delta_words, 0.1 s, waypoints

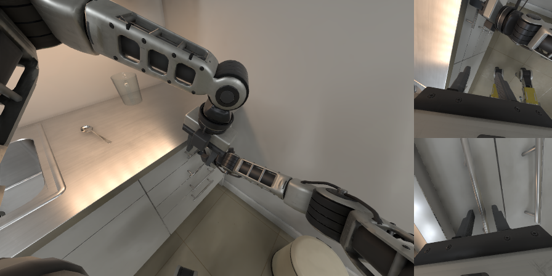R -40 473 468, -62 35 70, 26 94 -23, 40. L -20 280 257, -26 95 16, 81 31 -50, 55. Base. Camera 1277, 0 66 76, 100 0 0

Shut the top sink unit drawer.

R right 29 up 21 near 30 tipleft 1 L right 0 B500500500
